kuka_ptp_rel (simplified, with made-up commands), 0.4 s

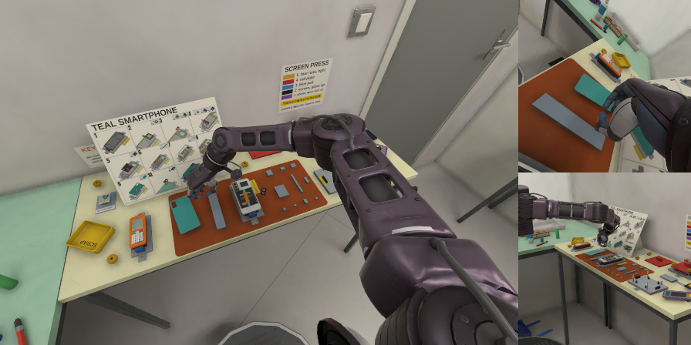R joints 81 25 -104 73 121 -46 -60, 527 -5 54, 0 0 -100, -1 100 0, 2, tips 14 29 90, 15 50 92, 5 36 62, -8 34 55, -18 33 50. Torso joints 613. Base. Head -20 49. Camera 125 -29 580, 62 -23 -75, -34 -94 0

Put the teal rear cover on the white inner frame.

PTP_REL {A1 -1.21, A2 -9.77, A3 1.47, A4 -7.27, A5 1.30, A6 -4.13, A7 -3.97}
GRIP(1.9)
SET_torso({t1 -1.4})
